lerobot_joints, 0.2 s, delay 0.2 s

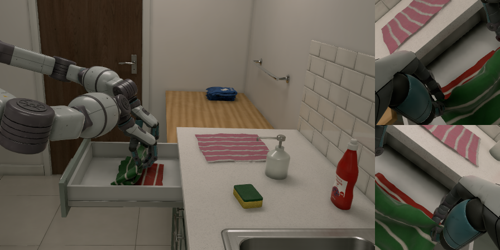R joints 90 40 -89 101 43 -72 75, 745 -110 888, -10 1 -99, 99 -10 -10, 2, tips 22 48 151, 30 69 153, 6 72 153. L joints 83 37 -77 93 51 -62 39, 783 86 890, -9 2 -100, -94 33 9, 0, tips 22 -49 152, 30 -70 154, 6 -70 153. Torso joints 509. Base. Camera 601 -1387 1503, 23 91 -33, 97 -23 5
{"right_j1.pos": 90.1, "right_j2.pos": 39.9, "right_j3.pos": -88.8, "right_j4.pos": 101.1, "right_j5.pos": 43.3, "right_j6.pos": -71.9, "right_j7.pos": 75.0, "right_grip.pos": 1, "right_thumb_x.pos": 21.9, "right_thumb_y.pos": 48.5, "right_thumb_z.pos": 151.2, "right_index_x.pos": 30.0, "right_index_y.pos": 69.1, "right_index_z.pos": 153.2, "right_middle_x.pos": 5.5, "right_middle_y.pos": 72.2, "right_middle_z.pos": 153.1, "left_j1.pos": 83.1, "left_j2.pos": 37.4, "left_j3.pos": -76.8, "left_j4.pos": 92.9, "left_j5.pos": 50.5, "left_j6.pos": -61.9, "left_j7.pos": 39.2, "left_grip.pos": 0, "left_thumb_x.pos": 21.9, "left_thumb_y.pos": -49.1, "left_thumb_z.pos": 151.7, "left_index_x.pos": 29.8, "left_index_y.pos": -69.9, "left_index_z.pos": 153.9, "left_middle_x.pos": 5.7, "left_middle_y.pos": -69.7, "left_middle_z.pos": 153.0, "t1.pos": 508.5, "forward.pos": 0.0, "left.pos": 0.0, "turn_left.pos": 0.0}

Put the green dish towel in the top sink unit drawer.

{"right_j1.pos": 90.2, "right_j2.pos": 38.7, "right_j3.pos": -89.9, "right_j4.pos": 96.5, "right_j5.pos": 44.4, "right_j6.pos": -68.7, "right_j7.pos": 72.7, "right_grip.pos": 0, "right_thumb_x.pos": 22.6, "right_thumb_y.pos": 52.8, "right_thumb_z.pos": 150.1, "right_index_x.pos": 29.5, "right_index_y.pos": 66.3, "right_index_z.pos": 152.4, "right_middle_x.pos": 5.6, "right_middle_y.pos": 70.6, "right_middle_z.pos": 152.5, "left_j1.pos": 83.5, "left_j2.pos": 34.9, "left_j3.pos": -77.8, "left_j4.pos": 88.0, "left_j5.pos": 50.9, "left_j6.pos": -60.5, "left_j7.pos": 37.9, "left_grip.pos": 0, "left_thumb_x.pos": 22.9, "left_thumb_y.pos": -55.9, "left_thumb_z.pos": 149.6, "left_index_x.pos": 29.5, "left_index_y.pos": -63.9, "left_index_z.pos": 151.9, "left_middle_x.pos": 5.7, "left_middle_y.pos": -69.4, "left_middle_z.pos": 153.0, "t1.pos": 507.7, "forward.pos": 0.0, "left.pos": 0.1, "turn_left.pos": 0.0}
